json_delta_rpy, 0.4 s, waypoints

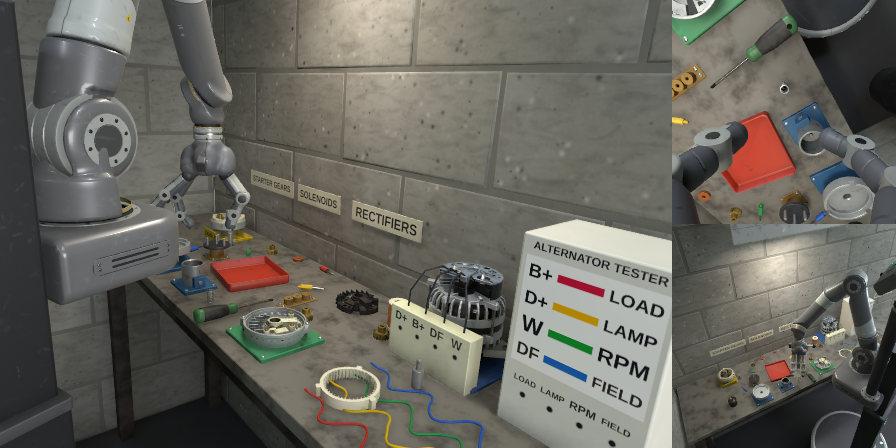R 415 128 190, 0 0 -100, -58 81 0, 65, tips 0 -45 172, 30 124 157, 0 43 174, -30 124 157. Base. Camera -317 -646 472, 82 51 -26, 53 -84 5

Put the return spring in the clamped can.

{"arm": {"position": {"x": -0.2, "y": 0.4, "z": -8.5}, "rotation": {"roll": 0.5, "pitch": 0.1, "yaw": -0.2}, "grip": 0.32, "thumb": {"thumb_x": 0.0, "thumb_y": 8.5, "thumb_z": -11.1}, "index": {"index_x": 0.0, "index_y": 0.3, "index_z": -0.3}, "middle": {"middle_x": 0.0, "middle_y": -10.1, "middle_z": -13.6}, "ring": {"ring_x": 0.0, "ring_y": 0.3, "ring_z": -0.3}}, "base": {"forward": -0.1, "left": 0.0, "turn_left": 0.0}}
